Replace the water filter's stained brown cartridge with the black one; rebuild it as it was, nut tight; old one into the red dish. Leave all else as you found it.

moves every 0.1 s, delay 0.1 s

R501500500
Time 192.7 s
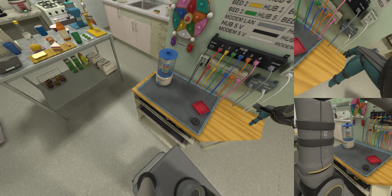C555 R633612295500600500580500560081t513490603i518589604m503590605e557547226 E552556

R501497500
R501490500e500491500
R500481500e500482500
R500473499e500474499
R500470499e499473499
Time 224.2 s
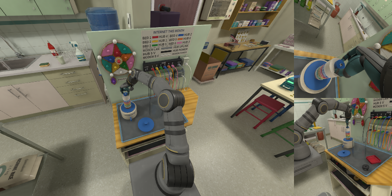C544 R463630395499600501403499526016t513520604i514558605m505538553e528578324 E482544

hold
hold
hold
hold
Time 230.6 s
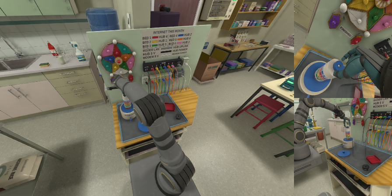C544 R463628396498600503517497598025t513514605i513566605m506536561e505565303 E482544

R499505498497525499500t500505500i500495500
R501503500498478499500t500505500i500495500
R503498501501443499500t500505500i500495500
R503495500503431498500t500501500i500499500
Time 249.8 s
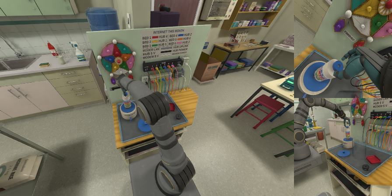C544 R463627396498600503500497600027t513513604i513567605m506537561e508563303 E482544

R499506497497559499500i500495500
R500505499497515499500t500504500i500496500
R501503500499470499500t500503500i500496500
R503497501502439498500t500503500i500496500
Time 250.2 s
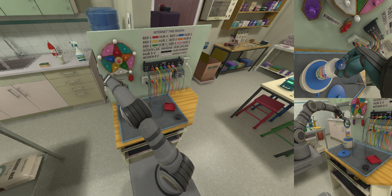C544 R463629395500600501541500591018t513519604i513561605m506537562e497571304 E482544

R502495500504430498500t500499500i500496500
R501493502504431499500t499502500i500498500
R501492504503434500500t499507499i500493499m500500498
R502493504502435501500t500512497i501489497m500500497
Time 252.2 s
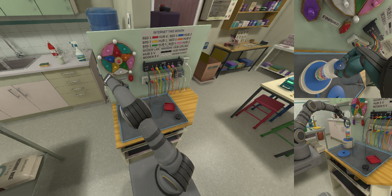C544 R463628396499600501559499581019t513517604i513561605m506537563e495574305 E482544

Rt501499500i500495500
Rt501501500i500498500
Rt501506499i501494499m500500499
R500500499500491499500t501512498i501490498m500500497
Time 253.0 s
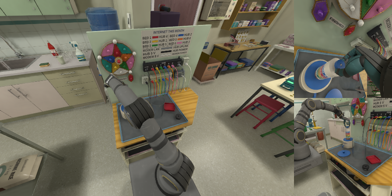C544 R463629395500600501530499595015t513521604i513559606m506537559e496571304 E482544

R501493503503432499500m500500497
R501492504503435500500
R503493504502436502500e556508535
R503494503501435503500t500510498i501489497m500500498e554521543
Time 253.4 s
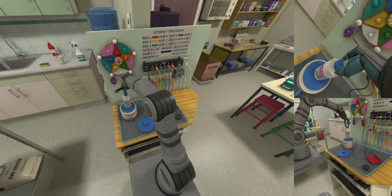C544 R463628395500600503451497587016t513519605i514558606m506537556e514563305 E482544

R504497502499433502500t500505499i500496499m500500499
R504501500498433500500t499500500i500501500m500500501
R503502500498468499500t499499500i500501500
R501502500498514499500t499498500i500501500
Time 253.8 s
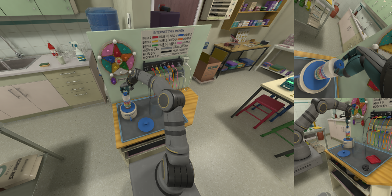C544 R463628395498600501404498527017t514519605i513560606m506537555e528573320 E482544

R500498499499552501500t499497500i500501500
R501494500500568504500t500495500i500504500
R502492502502569504500t500494500i500507500m500500503
R500492503502566503500i499507499m500500504
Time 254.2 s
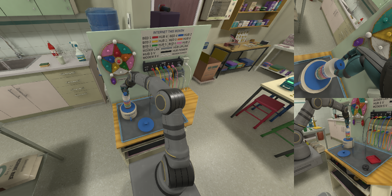C544 R463628396498600501433498574022t513515605i513563606m506537556e524567314 E482544

R498495501502565501500i499503499m500500505
R497499499502568499500i500499500
R498502498500571498500t500507500i500495500
R499505497498573499500t500506500i500495500
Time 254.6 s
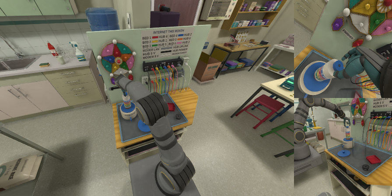C544 R463627396499600503517497599026t513513605i513566605m506537562e502566302 E482544

R500506497497547499500t500506500i500495500
R500505499497501499500t500505500i500495500
R502500501500458498500t500505500i500495500
R503496501502435498500t500505500i500501500
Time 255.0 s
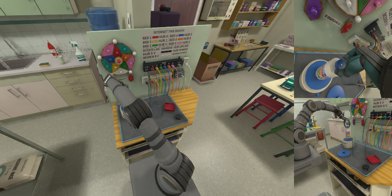C544 R463629395500600500536500593017t513519605i513561605m506537562e498570304 E482544

R502494501504430499500t500504499i501497500
R500493503504432499500t499508497i501492498m500500499
R501492505503435501500t500512496i501487497m500500497
R504493505502436502500t500513496
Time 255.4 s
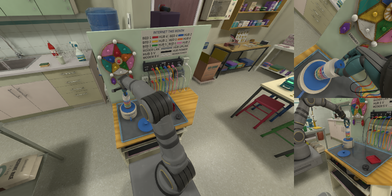C544 R463628395500600503466497594016t514520605i513559605m506537561e510563303 E482544

R507494503501436504500t500515497m500500497
R504496502500434502500m500500497
R500498500498434498500
R499499500498450497500t498512496i502488497m500500497
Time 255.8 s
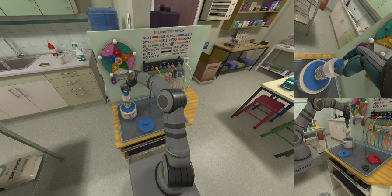C544 R463628395497600502410497544014t515521605i512560605m506537557e527568316 E482544

R500499500499472498500
hold
Rt498513497m500500498
hold
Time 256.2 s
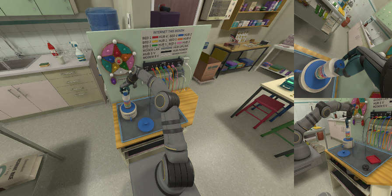C544 R463628395500600501401500511015t515521604i513559605m506537555e526580325 E482544

Rt499511497i501490498
R501500500500502500500t499505499i500496499m500500501
R501502500500506500500t500499500i500501500
R502502500500524500500i500501500
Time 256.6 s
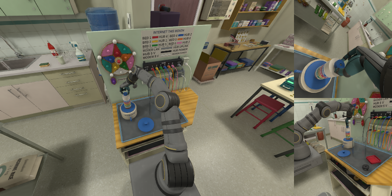C544 R463629395499600501401499513016t514520605i513560605m506537554e526580325 E482544

R504501501500545501500t500498500i500502500
R503497501500562503500i500502500
R501493501500569504500t500495500i500504500
R499492502501568504500t500494500i500506500m500500504
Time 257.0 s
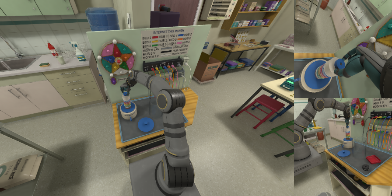C544 R463629395499600501421498561019t514518605i513563605m506537555e526569317 E482544

R498493503502565502500t499495500i500506500m500500505
R498496501502564500500t499497500i500502500m500500505
R498499499502566499500i500499500m499500504
R498502497500569498500t499506500i500495500m499500503
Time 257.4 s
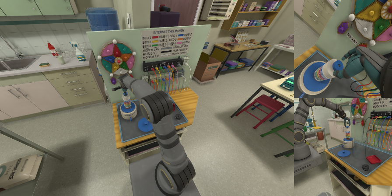C544 R463627396498600503498497600027t513513605i513568605m506537560e506564302 E482544

R498505497498571499500i500495500
R499506497497545499500i500495500m500500501
R500505499498499499500t500505500i500496500
R502500500500457499500t500505500i500496500
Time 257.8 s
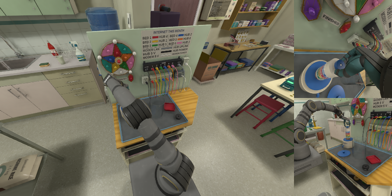C544 R463629395500600501554499584019t513519605i513562605m505537562e495574305 E482544

R503496500502435498500t500505500i500496500
R502494501504430498500t500500499i500495500
R500493503504432499500t499504499i500497500
R501491505503435501500t499508498i501493499m500500499
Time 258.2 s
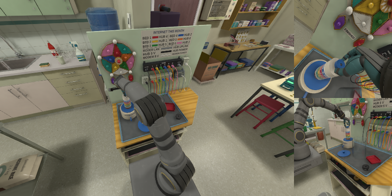C544 R463629395501600503485497599016t514520605i513560606m505537562e506564302 E482544

R504493504502436502500t499514497i501489497m500500497
R506494503501436504500t499515496i501489497
R504496502499434501500t499516496i501489497m500500497
R500498501498434498500m500500497
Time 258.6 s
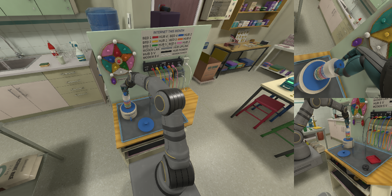C544 R464628395498600503420496561014t514521605i513559605m505537559e523565312 E482544

R499499500498450497500i502487497
R500501499499472498500m500500497
hold
hold
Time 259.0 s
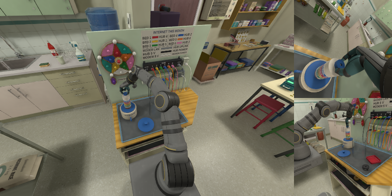C544 R463628395500600501401500511014t512522605i514560605m505537556e525580325 E482544

Rt502514497m500500498
Rt502511497i501489497
R500501500499502500500t501505499i500495499m500500499
R501503500499506500500t499500500i500501500m500500501
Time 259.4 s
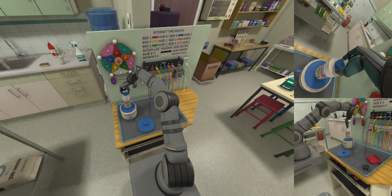C544 R463628395500600501401500511014t513521605i514560605m505537554e525580325 E482544

R502502501500524501500t499499500i500501500
R504501501501545502500t499499500i500502500
R503497501501562503500t500498500i500502500
R501493501501569504500t500495500i500504500m500500501
